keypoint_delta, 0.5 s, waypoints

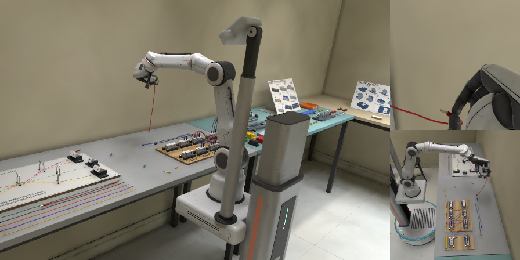R -192 426 2088, 40 52 75, -88 2 47, 0, tips 25 55 154, 26 76 157, 9 64 89, -15 61 79, -32 59 72. Base. Camera 785, 4 31 95, 99 -12 0

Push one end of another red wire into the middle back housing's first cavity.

R513507568499488510498488509t502511494i502489493m500500500r500500500l501500500
